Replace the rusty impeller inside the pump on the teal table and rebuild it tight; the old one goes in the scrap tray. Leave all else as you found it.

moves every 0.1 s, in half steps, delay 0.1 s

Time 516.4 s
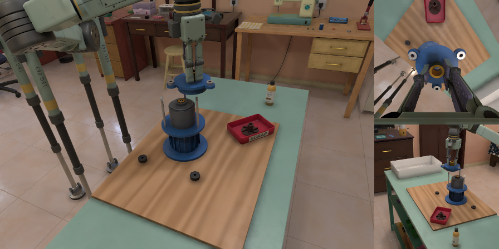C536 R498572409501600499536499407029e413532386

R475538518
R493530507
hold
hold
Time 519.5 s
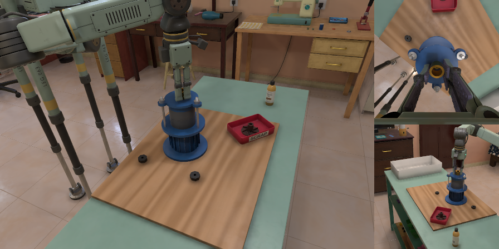C536 R491589414500600500535500406029e407540383

hold
hold
hold
hold
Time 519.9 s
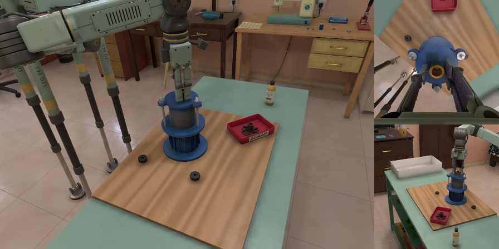C536 R491589413500600500535500406042e407540383

hold
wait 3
R500488500
R500474500
R501458496
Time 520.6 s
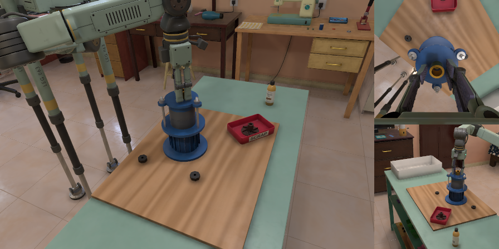C536 R491588413500600500535500406042e407539384

R502452486500500500495
R509462457
R514480427500498500500
R518502406
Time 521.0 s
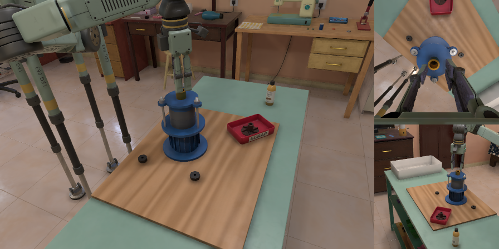C536 R492579408500600500535500406037e407536384

R518520404500498500500
R517544410
R517562424498498500500
R514584438498496500500
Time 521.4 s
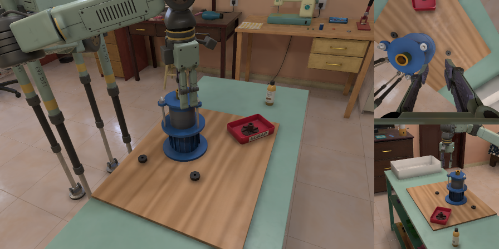C536 R496583390500600501536501407037e407540383

R510598449
R508616463498498500500
R506620475498498500500
R504620487498496498500
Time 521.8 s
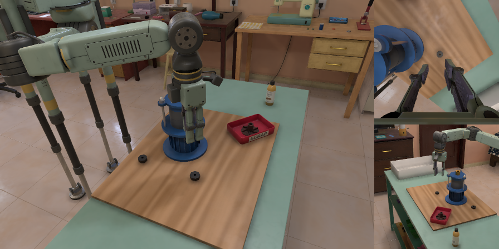C536 R498606379499600500538501408037e408553381

R501612492
R500584498
R500558500500500500500
R500530500
